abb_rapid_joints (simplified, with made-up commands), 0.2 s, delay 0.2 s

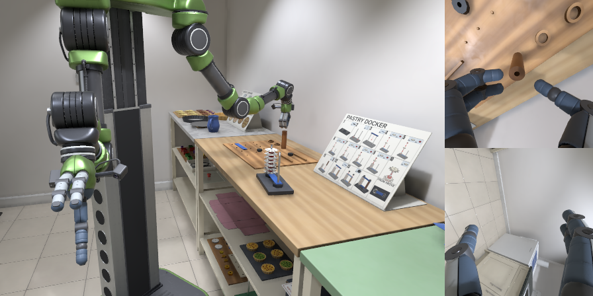R joints 35 9 121 0 -106 -1, 533 -535 228, 74 -51 -45, 37 -25 89, 126, tips 0 -75 146, 12 74 147, -12 74 147. L joints 76 35 74 -17 -72 -154, 210 854 131, 0 0 -100, -20 98 0, 42, tips 0 30 130, 12 -29 131, -12 -29 131. Torso joints 676. Base. Camera 976 -742 482, -58 77 -26, 80 61 1
T_ROB_R: MoveAbsJ [35.1,8.8,120.7,0.2,-106.3,-0.7], v10, fine, tool0;
T_ROB_R: g_MoveTo 126.1;
T_ROB_R: Set_thumb [0.0,-74.9,145.6];
T_ROB_R: Set_index [11.5,73.7,146.7];
T_ROB_R: Set_middle [-11.5,73.7,146.7];
T_ROB_L: MoveAbsJ [75.8,34.7,74.1,-17.0,-72.4,-154.5], v10, fine, tool0;
T_ROB_L: g_MoveTo 42.5;
T_ROB_L: Set_thumb [0.0,30.5,130.0];
T_ROB_L: Set_index [11.5,-29.3,131.0];
T_ROB_L: Set_middle [-11.5,-28.8,130.6];
Set_torso [675.8];
Set_base [0.0,0.0,0.0];

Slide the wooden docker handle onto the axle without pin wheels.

T_ROB_R: Set_index [11.5,73.6,146.8];
T_ROB_R: Set_middle [-11.5,73.6,146.8];
T_ROB_L: MoveAbsJ [75.7,33.3,70.0,-17.7,-67.2,-152.7], v100, fine, tool0;
T_ROB_L: g_MoveTo 42.6;
T_ROB_L: Set_thumb [0.0,30.5,129.9];
T_ROB_L: Set_index [11.5,-30.3,130.9];
T_ROB_L: Set_middle [-11.5,-29.3,130.3];
Set_base [0.1,-0.1,0.0];
